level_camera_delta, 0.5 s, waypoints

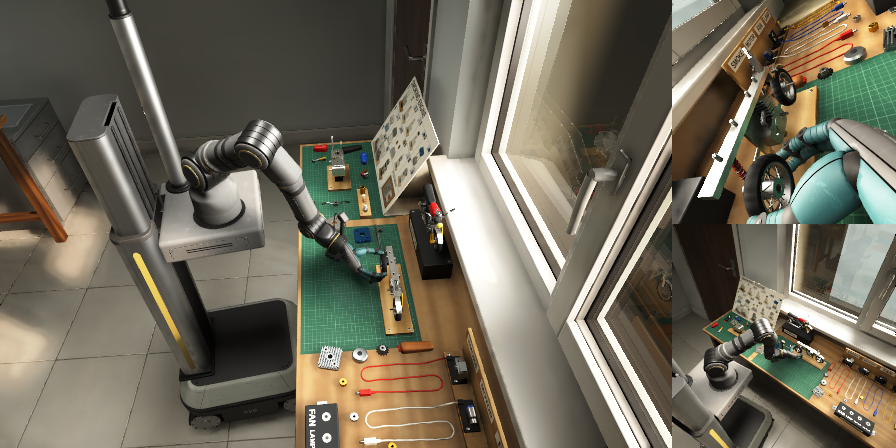R 76 940 843, 95 29 12, 1 34 -94, 50, tips 12 8 104, 20 71 105, 6 71 105. Base. Camera 998, -3 68 73, 100 5 0

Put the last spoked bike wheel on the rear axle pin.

R504500500501500499486t502521497i498488499m501489498 B500500500
